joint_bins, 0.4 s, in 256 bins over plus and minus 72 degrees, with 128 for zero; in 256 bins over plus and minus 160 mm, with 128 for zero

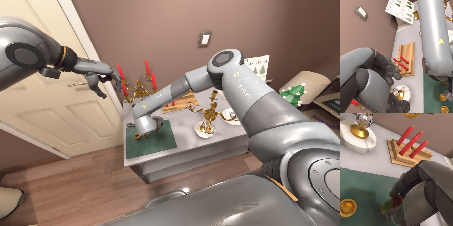R joints 91 32 -106 97 -123 77 -51, 499 -38 102, 2 1 -100, 83 -55 1, 20, tips 17 27 124, 25 63 125, 6 64 125, -14 42 57. L joints 64 75 -40 125 100 -67 4, 509 102 410, 2 -1 -100, -48 88 -2, 39, tips 17 -19 124, 26 -75 125, 6 -75 125, -13 -40 67. Torso joints 714. Base. Head -16 50. Camera 124 -20 684, 62 -18 -77, -27 -96 0

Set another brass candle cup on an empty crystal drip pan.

134 145 132 142 143 143 142 13 128 129 128 128 128 128 128 128 128 128 128 128 128 128 128 128 128 128 128 105 128 128 128 128 128 128 128 128 128 128 128 128 128 128 128 128 128 128
